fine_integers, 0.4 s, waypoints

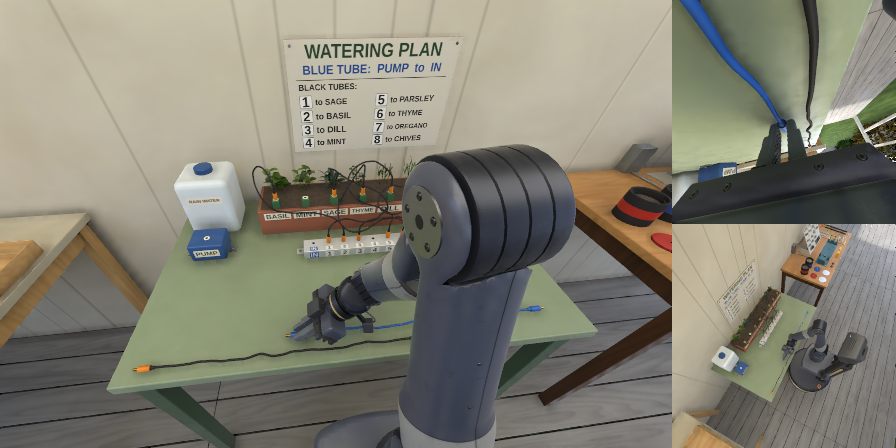R 329 199 18, -2 71 -71, -100 -2 0, 11. Base. Head -6 41. Camera 24 145 609, 75 -7 -66, -10 -100 0
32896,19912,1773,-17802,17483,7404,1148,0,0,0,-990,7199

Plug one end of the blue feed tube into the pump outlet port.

38421,26072,8139,-22522,16763,5384,0,6,-3,4,-984,7202
